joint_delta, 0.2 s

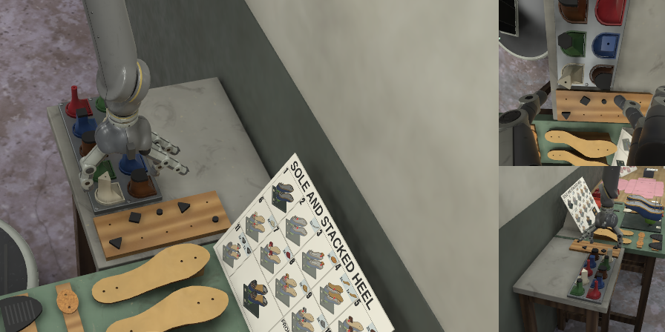R joints 6 57 -21 108 40 29 -80, 515 -201 106, 0 0 -100, 98 18 0, 124, tips 0 -76 176, 30 125 157, 0 71 178, -30 125 157. Torso joints 962. Base. Camera 401 -1342 1437, 22 64 -74, 97 -20 12

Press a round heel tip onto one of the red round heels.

R502514499481496507504485t500506500i500500500m500488500r500500500
